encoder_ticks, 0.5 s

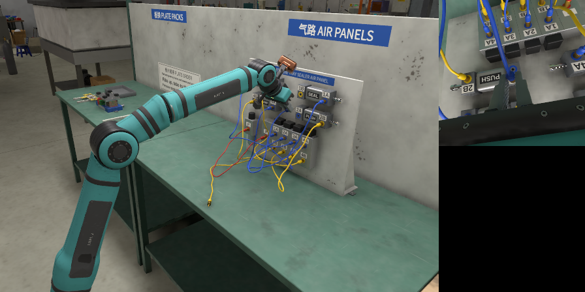R joints -15 17 62 5 56 -8, 931 253 1186, 66 26 -71, -37 93 0, 13. Base. Camera 318 -902 1597, 25 88 -41, 96 -28 0
1876,2241,2749,2110,2691,1961,13,0,0,2048

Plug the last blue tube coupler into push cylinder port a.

1877,2241,2754,2110,2686,1960,0,0,0,2048
